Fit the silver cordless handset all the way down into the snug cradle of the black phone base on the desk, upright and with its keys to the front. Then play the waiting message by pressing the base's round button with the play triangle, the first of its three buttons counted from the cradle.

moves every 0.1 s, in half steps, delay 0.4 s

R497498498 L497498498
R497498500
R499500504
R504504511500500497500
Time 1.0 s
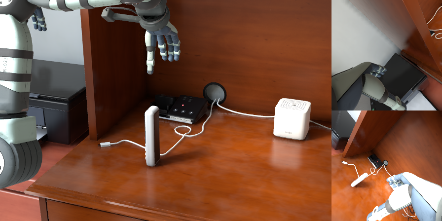C523 R495595542500600500536500593081t513490603i518589604m503590605r489590602e428550505 L408596617500600500464500407081t513510603i518411604m503411605r489410602e345557552

R507508518499502494500e496502505
R511510526500504493500e493500502 L497500500
R511512531502504491500e495502506
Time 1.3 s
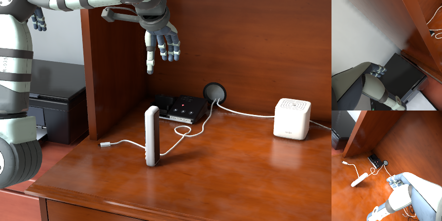C523 R495595542500600500536500593081t513490603i518589604m503590605r489590602e428550506 L408596617500600500464500407081t513510603i518411604m503411605r489410602e345557552

R514518538500502490500e496504512
R515522544500504487500e495504514
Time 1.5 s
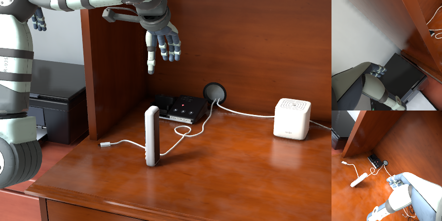C523 R496595544501600499536500593081t513490603i518589604m503590605r489590602e428551506 L408596617500600500464500407081t513510603i518411604m503411605r489410602e345557552

R517526548499504484500e492506514
R514528548496504482500e492506514
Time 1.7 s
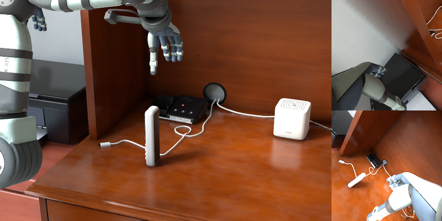C523 R498597547504600499538499592081t513490603i518589604m503590605r489590602e427551507 L408596617500600500464500407081t513510603i518411604m503411605r489410602e345557552

R511530548495506481500e489506514
R508532549493506480500e488506516
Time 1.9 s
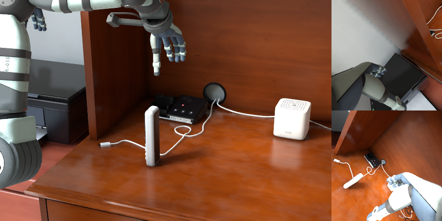C523 R500599551507600499539498592081t513490603i518589604m503590605r489590602e426551508 L408596617500600500464500407081t513510603i518411604m503411605r489410602e345557552

R505534546493504477500e490508517
R500534543491504473500e487508518
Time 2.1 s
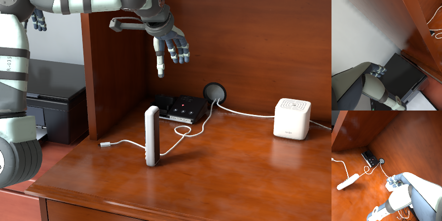C523 R502603557513599498540496591081t513490603i518589604m503590605r489590602e426552509 L408596617500600500464500407081t513510603i518411604m503411605r489410602e345557552

R495534539487504470500e484508518
R490532533486504469500e485510519
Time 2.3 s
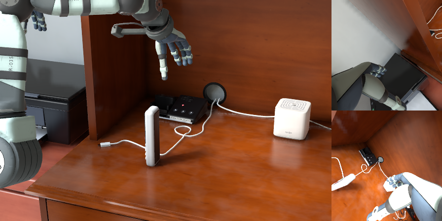C523 R504606562520598495542496591081t513490603i518589604m503590605r489590602e424552511 L408596617500600500464500407081t513510603i518411604m503411605r489410602e345557552

R485530526484504468500e487510518
R484526521483504470500e491510518
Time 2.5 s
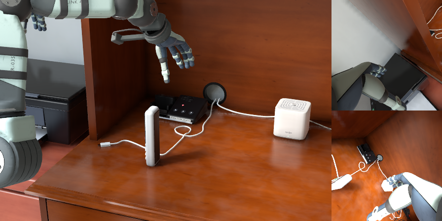C523 R505610567529595491543496590081t513490603i518589604m503590605r489590602e423553512 L408596617500600500464500407081t513510603i518411604m503411605r489410602e345557552

R489524514483504472500e503510520
R492522511485506474500e513510520
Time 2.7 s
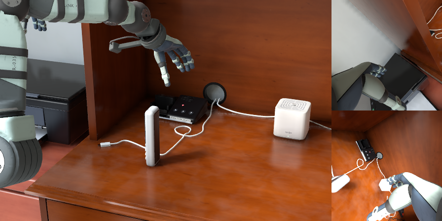C523 R504614572539591485543496590081t513490603i518589604m503590605r489590602e421554514 L408596617500600500464500407081t513510603i518411604m503411605r489410602e345557552

R488518506485508476500e515510519
R484512501487508478500e515512519
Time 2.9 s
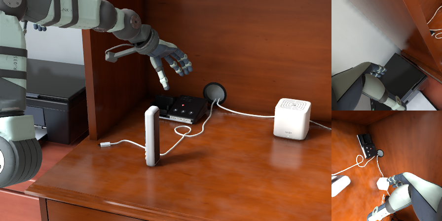C523 R503617575550584479544496590081t513490603i518589604m503590605r489590602e420555516 L408596617500600500464500407081t513510603i518411604m503411605r489410602e345557552

R481506498487506478500e515510516
R478502493487506478500e515510516
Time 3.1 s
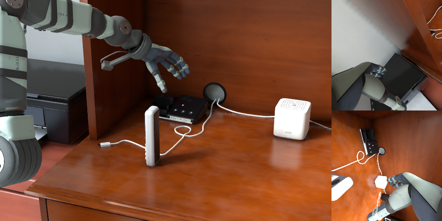C523 R502620576557577473545498589081t513490603i518589604m503590605r489590602e421556517 L407596617500600500464500407081t513510603i518411604m503411605r489410602e345557552

R477496490487506480500e514510515
R476492489488506483500e512510514
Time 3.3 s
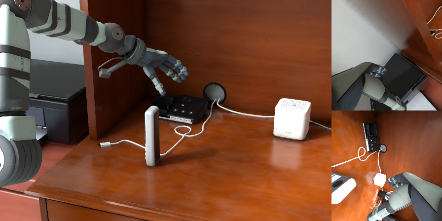C523 R501622577563570467547499588081t513490603i518589604m503590605r489590602e422557519 L408596617500600500464500407081t513510603i518411604m503411605r489410602e345557552

R476488489490504483500e510508513
R478488489491504486500e509508512
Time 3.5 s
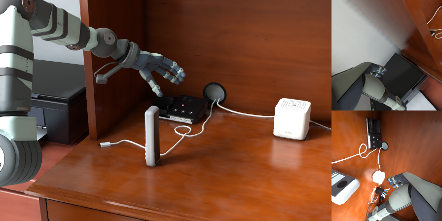C523 R499622577568563462549499587081t513490603i518589604m503590605r489590602e424557520 L407596617500600500464500407081t513510603i518411604m503411605r489410602e345557552

R480488487491504488500e509508512
R481488488493504490500e507508510
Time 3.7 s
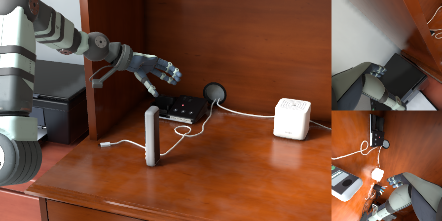C523 R497621575572556458551500586081t513490603i518589604m503590605r489590602e425558521 L407596617500600500464500407081t513510603i518411604m503411605r489410602e345557552

R484490491494504491500e506508509
R488492493498502493500e504506508
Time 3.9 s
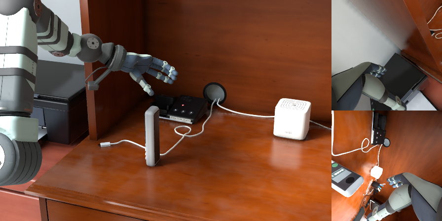C523 R494620574574550455552500586081t513490603i518589604m503590605r489590602e426559522 L407596617500600500464500407081t513510603i518411604m503411605r489410602e345557552

R492494494498502496500e504504505
hold
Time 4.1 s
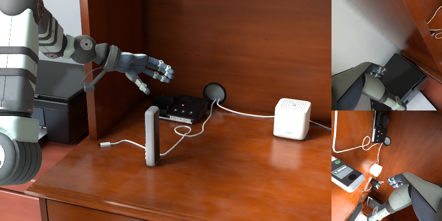C523 R492618573576545453553500585081t513490603i518589604m503590605r489590602e427559523 L407596617500600500464500407081t513510603i518411604m503411605r489410602e345557552

hold
hold
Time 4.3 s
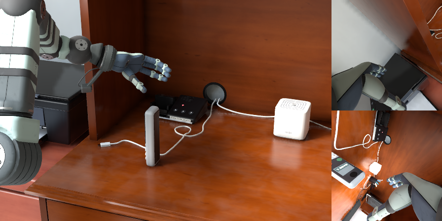C523 R491617573576542451554500584081t513490603i518589604m503590605r489590602e427559523 L407596617500600500464500407081t513510603i518411604m503411605r489410602e345557552

hold
hold
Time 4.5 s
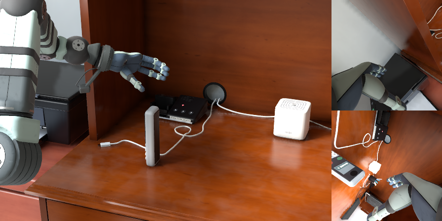C523 R490617572577541450554500584081t513490603i518589604m503590605r489590602e428560523 L407596617500600500464500407081t513510603i518411604m503411605r489410602e345557552

R498496496
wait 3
R498518499496500495500t500502501i500498501m500498500r500498500e484512518
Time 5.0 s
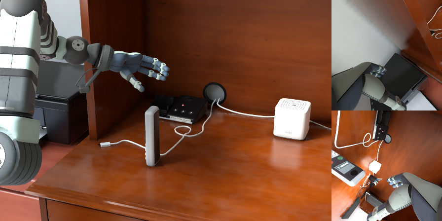C523 R490617572577541450554500584081t513490603i518589604m503590605r489590602e428560523 L407596617500600500464500407081t513510603i518411604m503411605r489410602e345557552

R498540496494500491500t500505501i500495501m500495500r500495500e471524535
R496560495492498487500t500504501e474540548
